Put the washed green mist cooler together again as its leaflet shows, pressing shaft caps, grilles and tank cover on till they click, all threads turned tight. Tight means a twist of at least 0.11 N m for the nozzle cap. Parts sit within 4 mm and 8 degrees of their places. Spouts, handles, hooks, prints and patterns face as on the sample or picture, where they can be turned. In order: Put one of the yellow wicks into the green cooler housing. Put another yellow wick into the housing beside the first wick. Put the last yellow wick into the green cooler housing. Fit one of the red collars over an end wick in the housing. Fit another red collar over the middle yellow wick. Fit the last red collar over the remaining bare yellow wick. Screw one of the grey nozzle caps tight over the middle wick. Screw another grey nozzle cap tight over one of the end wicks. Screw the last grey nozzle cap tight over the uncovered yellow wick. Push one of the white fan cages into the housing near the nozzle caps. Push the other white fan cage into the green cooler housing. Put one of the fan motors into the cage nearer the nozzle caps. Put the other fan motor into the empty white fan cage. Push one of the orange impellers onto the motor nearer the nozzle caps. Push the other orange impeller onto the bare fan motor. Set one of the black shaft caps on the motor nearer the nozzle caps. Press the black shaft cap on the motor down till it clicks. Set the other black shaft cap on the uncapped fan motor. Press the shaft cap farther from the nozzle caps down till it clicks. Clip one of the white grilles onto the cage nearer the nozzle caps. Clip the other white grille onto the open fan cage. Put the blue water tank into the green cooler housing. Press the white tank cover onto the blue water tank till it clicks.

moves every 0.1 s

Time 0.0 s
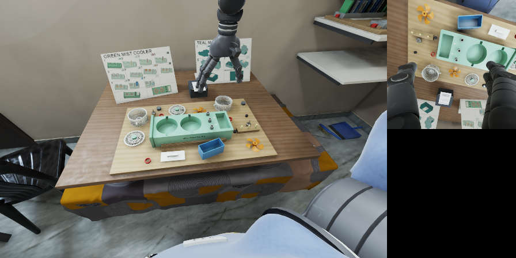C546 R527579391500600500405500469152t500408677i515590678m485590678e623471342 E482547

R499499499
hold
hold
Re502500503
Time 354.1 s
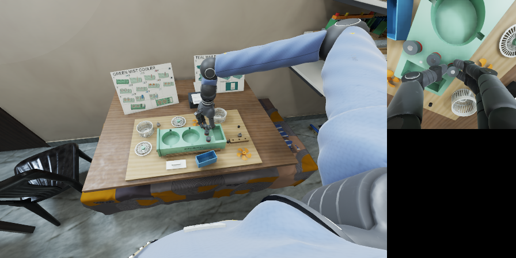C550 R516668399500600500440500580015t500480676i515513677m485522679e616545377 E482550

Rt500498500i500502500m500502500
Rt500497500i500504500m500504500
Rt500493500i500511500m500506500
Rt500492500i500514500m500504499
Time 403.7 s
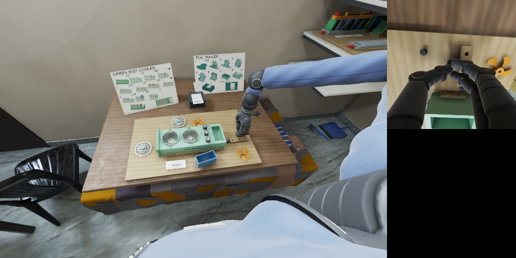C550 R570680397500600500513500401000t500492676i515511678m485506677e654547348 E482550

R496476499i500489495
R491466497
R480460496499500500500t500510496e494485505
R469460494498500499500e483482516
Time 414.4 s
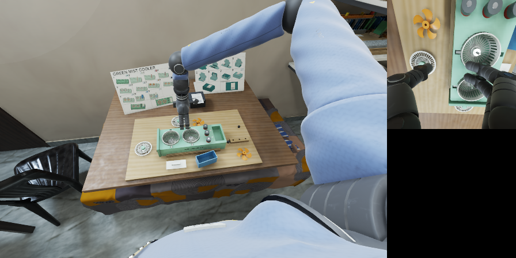C550 R485662402500600499513500401068t500446677i515537666m485537667e581527387 E482550

R521499523t500511491i500490494m500490493
R521498522t500512487i500491498m500490498
R520498522t500512484i500494499m500494499
R519498521t500511490i500495500m500495500e512500497
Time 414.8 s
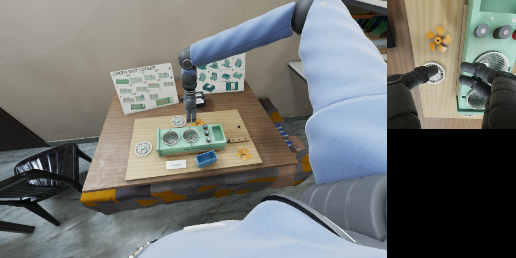C550 R495662413500600499513500401041t500462664i515526660m485526660e588527386 E482550

R519499521t500509495e511498497
R518499519t500507499m500498500
R517500517t500505500
R514502514t500505500
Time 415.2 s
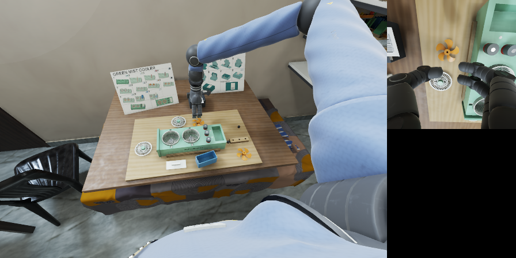C550 R503663422500600500513500401029t500472659i515523660m485523660e593527384 E482550

R511506512t500504499i500499499m500499499
R508510508t500503500i500500499m500499500
R504512504t500501500i500501500
R502511501i500501500
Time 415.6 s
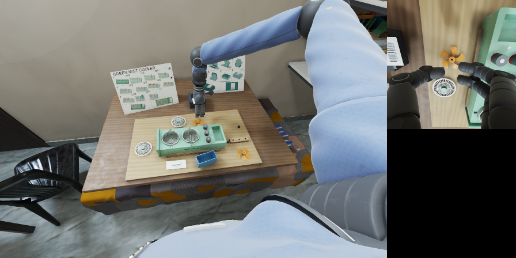C550 R506667426500600500513500401025t500475659i515523660m485523660e594530384 E482550

R500510499
R500510498
R499509499
R499508499m500501500
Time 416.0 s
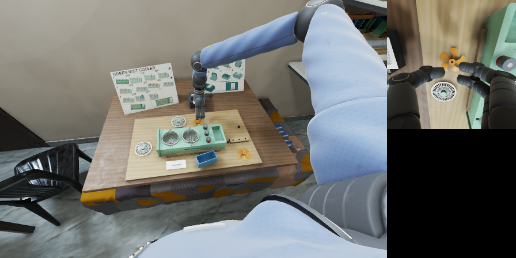C550 R507672426500600500513500401025t500475659i515523660m485523660e593533385 E482550

R500509499
R500509499
R500508499
R499506498
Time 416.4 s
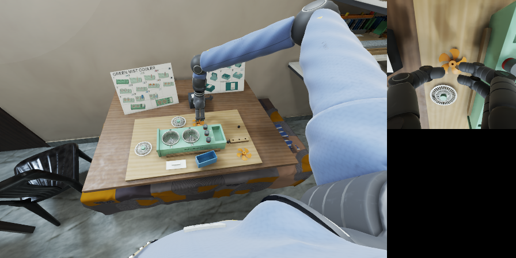C550 R507676426500600500513500401025t500475659i515523660m485523660e592536385 E482550

R499503498
hold
R500499499
hold
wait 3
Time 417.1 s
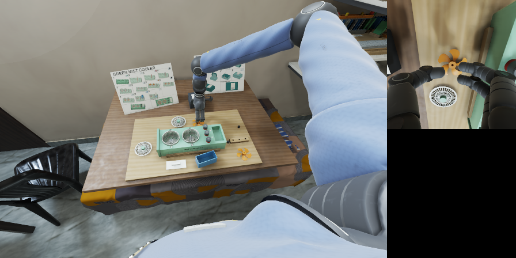C550 R507678426500600500513500401025t500475659i515523660m485523660e592537386 E482550

R499502498e497501501
R498507498
R498513498
R498518498
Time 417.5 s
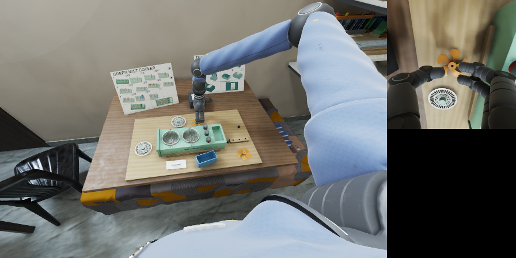C550 R506681426500600500513500401026t500475659i515523660m485523660e591538386 E482550

R499518498
R499513499
R499508499
R499505498
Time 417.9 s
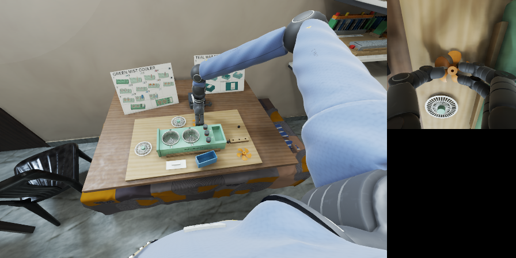C550 R506688426500600500513500401026t500475659i515523660m485523660e590542387 E482550

R500502498
hold
hold
hold
Rt500505500i500495500m500495500
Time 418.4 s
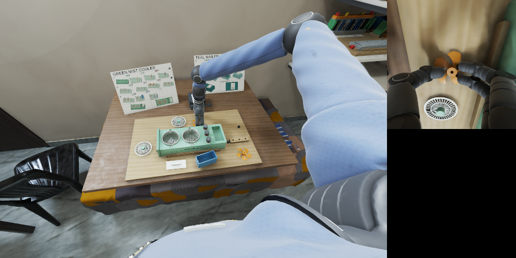C550 R506689426500600500513500401026t500475659i515523660m485523660e590543387 E482550

hold
Rm500495500
Rt500503500i500495500m500495500
Rt500503500i500495500m500495500
